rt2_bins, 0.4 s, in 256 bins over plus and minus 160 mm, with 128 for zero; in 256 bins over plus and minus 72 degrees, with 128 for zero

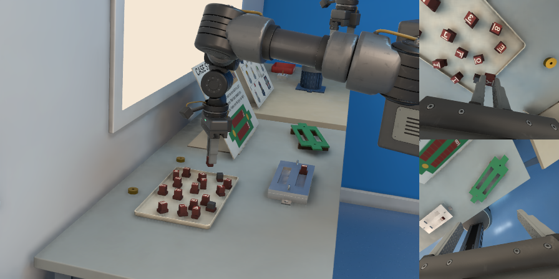R 466 -341 332, 0 0 -100, 0 -100 0, 110. L 568 169 62, 0 -1 -100, 77 -64 0, 15. Camera -222 1287 561, 55 -77 -31, -80 -60 7

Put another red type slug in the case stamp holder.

0 128 128 128 128 128 128 0 78 85 141 128 127 60 231
